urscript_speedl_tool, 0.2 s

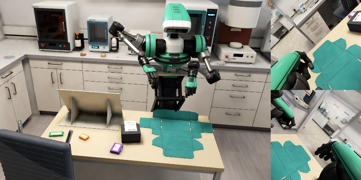R 148 687 1492, 17 93 -31, 40 -36 -84, 82, tips 15 -2 125, 21 95 126, 4 95 125, -12 96 122, -27 95 107. L 372 753 1428, -2 100 -7, 27 8 96, 28, tips 16 -17 107, 16 -77 107, 6 -44 75, -10 -40 66, -21 -39 59. Base. Camera 1818, 1 45 89, 100 -3 0

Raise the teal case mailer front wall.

speedl(in_tool([0.041, -0.012, -0.009, -0.05, 0.12, 0.00]), a=5) # right
rq_move(38) # right
set_thumb([0.000, 0.000, 0.000]) # right
set_index([0.000, 0.000, 0.000]) # right
set_middle([0.000, 0.000, 0.000]) # right
set_ring([0.000, 0.000, 0.000]) # right
set_little([0.000, 0.000, 0.000]) # right
speedl(in_tool([0.000, 0.000, 0.000, 0.00, 0.00, 0.00]), a=5) # left
rq_move(180) # left
set_thumb([0.000, 0.000, 0.000]) # left
set_index([0.000, 0.000, 0.000]) # left
set_middle([0.000, 0.000, 0.000]) # left
set_ring([0.000, 0.000, 0.000]) # left
set_little([0.000, 0.000, 0.000]) # left
set_base([0.000, 0.000, 0.00])
